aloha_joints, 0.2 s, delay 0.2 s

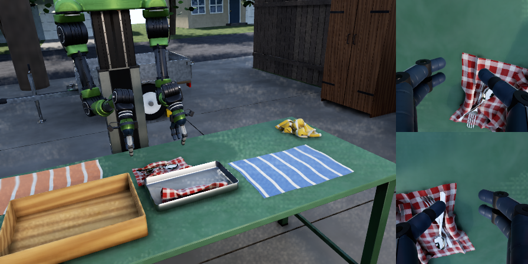R joints -20 11 103 -16 -81 -156, 549 -79 98, -6 0 -100, -99 10 6, 45, tips 0 -31 145, 12 31 147, -12 30 147. L joints -10 9 107 -11 -81 -164, 550 155 98, -7 0 -100, 99 14 -7, 45, tips 0 32 145, 12 -30 147, -12 -30 147. Torso joints 638. Base. Camera 1791 -231 673, -86 33 -39, 38 92 -5
[-0.181, 0.152, 1.860, -0.197, -1.409, -2.854, 0.36, 0.000, 0.032, 0.145, 0.012, -0.030, 0.147, -0.012, -0.030, 0.147, -0.348, 0.194, 1.802, -0.272, -1.415, -2.729, 0.36, 0.000, -0.031, 0.145, 0.012, 0.031, 0.147, -0.012, 0.030, 0.147, 0.638, 0.000, 0.000, 0.000]

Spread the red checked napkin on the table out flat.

[-0.186, 0.141, 1.854, -0.200, -1.395, -2.846, 0.36, 0.000, 0.032, 0.145, 0.012, -0.030, 0.147, -0.012, -0.030, 0.147, -0.349, 0.192, 1.787, -0.268, -1.409, -2.724, 0.36, 0.000, -0.032, 0.145, 0.012, 0.030, 0.147, -0.012, 0.030, 0.147, 0.638, 0.000, 0.000, 0.000]
